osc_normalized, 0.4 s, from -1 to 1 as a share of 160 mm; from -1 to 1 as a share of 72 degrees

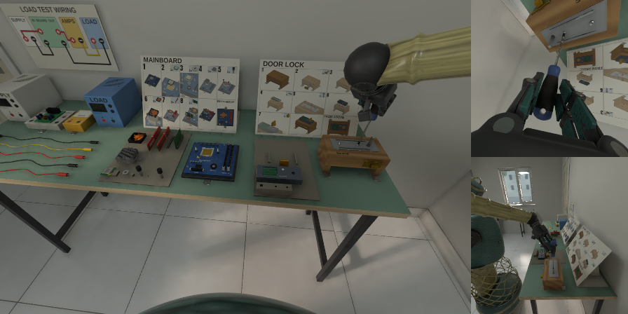R 735 -303 1050, 58 -53 -62, 65 76 -3, 32. Camera 132 12 1343, 73 12 -68, 16 -99 0

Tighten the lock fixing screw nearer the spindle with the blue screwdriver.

[0.018, 0.010, -0.002, -0.002, 0.002, -0.183, 1.00]
